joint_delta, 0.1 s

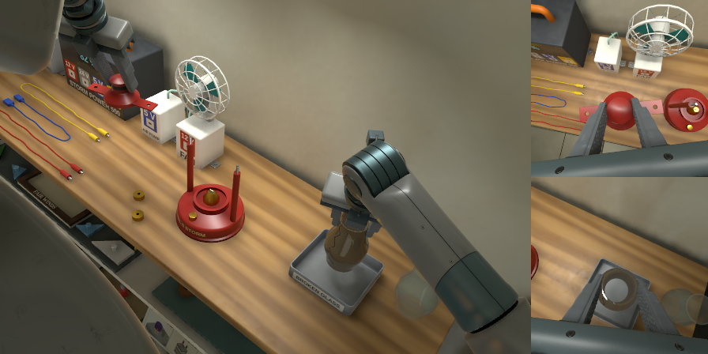R joints 64 22 -68 109 -134 92 55, 651 -18 154, 44 16 -88, 34 -94 0, 55. L joints 84 82 -76 124 -106 86 61, 530 499 268, 37 13 -92, 34 -94 1, 41. Torso joints 769. Camera 44 -220 793, 61 42 -67, 64 -76 11

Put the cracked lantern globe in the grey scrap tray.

R480503489495479481498496 L500500500500500500500490
